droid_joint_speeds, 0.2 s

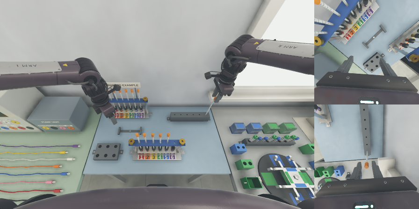R joints 109 39 -129 76 -68 21 36, 572 -314 1076, 0 0 -100, 100 0 0, 31. L joints 110 44 -127 103 -64 8 -83, 476 238 1042, 0 0 -100, -75 -66 0, 80. Torso joints 881. Base. Head 0 52. Camera 133 -1 1584, 61 0 -79, 0 -100 0

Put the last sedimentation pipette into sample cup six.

[0.00, 0.00, 0.00, -0.01, 0.00, 0.00, 0.00, 0.91, 0.00, 0.00, 0.00, 0.00, 0.00, 0.00, 0.00, 0.27, 0.000, 0.000, 0.000, 0.00, 0.00, 0.00]
